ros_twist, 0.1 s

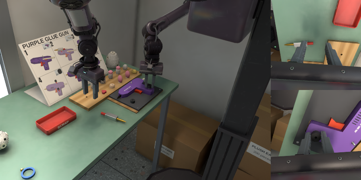R 342 -88 59, -1 -1 -100, 87 50 -1, 22. L 427 244 144, 0 0 -100, 100 0 0, 42. Base. Camera -154 832 705, 44 -71 -55, -82 -56 6

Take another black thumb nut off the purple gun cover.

right_twist: {linear: {x: 0.003, y: 0.011, z: 0.050}, angular: {x: -0.01, y: 0.02, z: -0.25}}
right_gripper: {position: 0.012}
left_twist: {linear: {x: 0.000, y: 0.000, z: 0.000}, angular: {x: 0.00, y: 0.00, z: 0.00}}
left_gripper: {position: 0.042}
cmd_vel: {linear: {x: 0.000, y: 0.000}, angular: {z: 0.00}}
